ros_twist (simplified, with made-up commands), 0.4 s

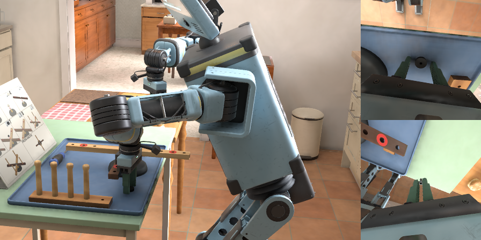R 326 -286 147, 0 1 -100, 60 -80 0, 10. L 337 164 19, 0 0 -100, 15 99 0, 50. Base. Camera 46 1662 759, 8 -95 -32, -99 -10 4

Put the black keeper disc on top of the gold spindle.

right_twist: {linear: {x: 0.000, y: 0.000, z: 0.000}, angular: {x: 0.00, y: 0.00, z: 0.00}}
right_gripper: {position: 0.000}
left_twist: {linear: {x: 0.000, y: 0.000, z: -0.001}, angular: {x: 0.00, y: 0.00, z: 0.00}}
left_gripper: {position: 0.012}
cmd_vel: {linear: {x: 0.000, y: 0.000}, angular: {z: 0.000}}
